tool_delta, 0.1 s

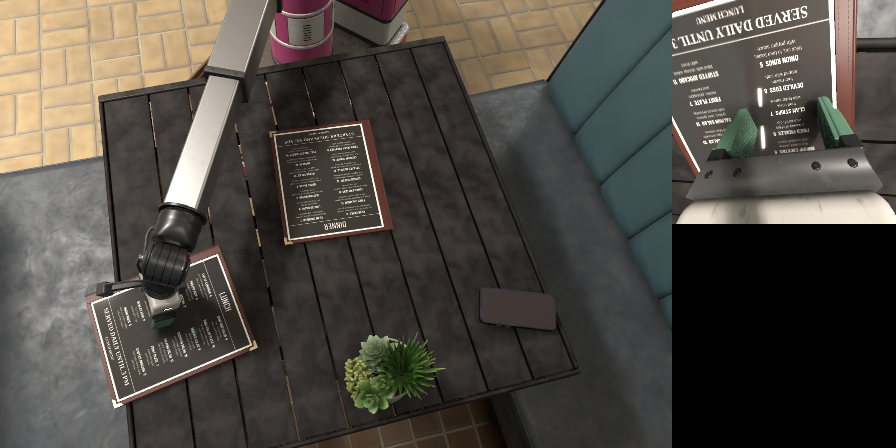R -340 1117 298, -34 93 -15, -40 0 92, 75. Camera 1144, 3 92 40, 100 -3 0

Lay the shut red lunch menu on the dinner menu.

R527504513500500500500
